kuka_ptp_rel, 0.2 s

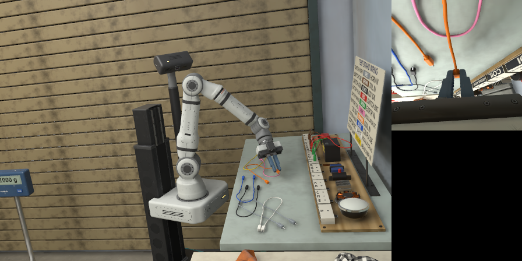R joints -25 5 130 -61 46 -61, 496 51 875, 49 -47 -74, 74 67 6, 11. Torso joints 307. Base. Camera 1146 -1566 1534, -53 81 -25, 85 51 -12

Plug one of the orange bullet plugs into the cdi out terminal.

PTP_REL {A1 2.49, A2 -1.67, A3 -6.35, A4 12.70, A5 0.97, A6 -3.39}
GRIP(0.0)
